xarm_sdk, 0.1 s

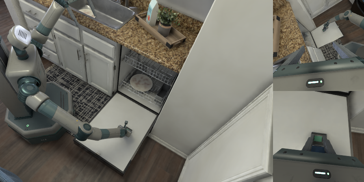R 758 -368 189, 41 40 -82, 70 -71 0, 40. L 485 57 1077, 38 -36 -85, -86 -47 -18, 128. Camera 437 -1049 1760, 26 56 -79, 96 -25 14
right.set_servo_cartesian([757.8, -368.4, 189.4, -179.9, -34.9, 44.8])
right.set_gripper_position(262)
left.set_servo_cartesian([485.2, 57.0, 1076.8, -167.9, -29.1, -67.3])
left.set_gripper_position(850)

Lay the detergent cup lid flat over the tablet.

right.set_servo_cartesian([755.9, -369.6, 211.0, -180.0, -34.9, 44.8])
